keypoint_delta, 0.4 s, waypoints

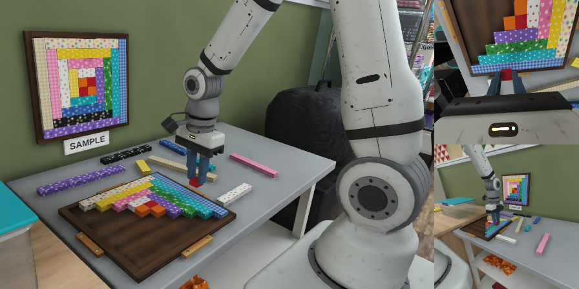R -15 361 687, 0 100 0, -76 0 65, 24. Base. Camera 434, 4 37 93, 100 -9 0

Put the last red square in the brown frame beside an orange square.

R426508426495501501503501494 B500500500
